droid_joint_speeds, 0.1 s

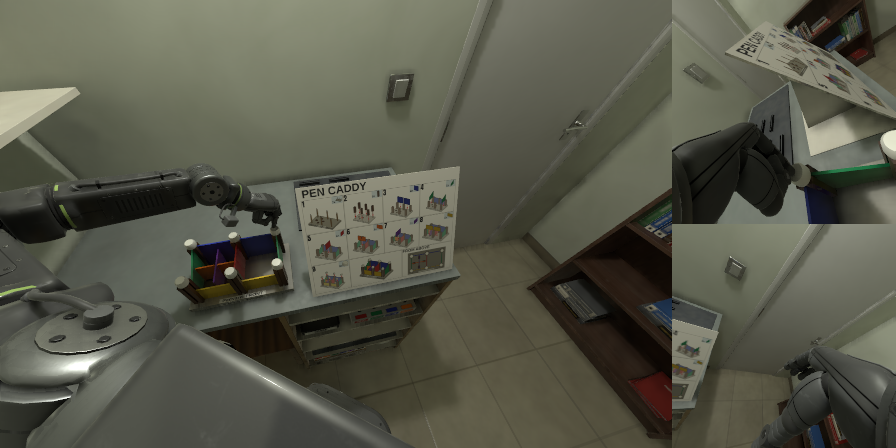R joints -23 134 46 93 111 -69 35, 525 -265 486, 0 0 -100, 100 0 0, 81, tips 13 -11 103, 18 89 104, 3 90 105, -10 90 102, -24 88 86. L joints 49 92 -65 119 87 -38 -7, 428 347 137, 1 0 -100, -84 54 -1, 0, tips 17 -37 68, 14 -40 104, 5 -37 62, -9 -33 56, -18 -32 50. Torso joints 852. Base. Head 23 49. Camera 124 31 599, 61 26 -75, 39 -92 0

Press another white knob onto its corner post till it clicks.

[-0.02, 0.02, 0.00, -0.02, 0.01, 0.00, 0.00, 0.00, 0.000, 0.000, 0.000, 0.000, 0.000, 0.000, 0.000, 0.000, 0.000, 0.000, 0.000, 0.000, 0.000, 0.000, 0.000, -0.05, -0.05, -0.03, -0.06, -0.04, 0.06, -0.01, 1.00, 0.000, 0.000, 0.000, 0.000, 0.000, 0.000, 0.000, 0.000, 0.000, 0.000, 0.000, 0.000, 0.000, 0.000, 0.000, -0.001, 0.000, 0.000, 0.00, 0.00, 0.00]
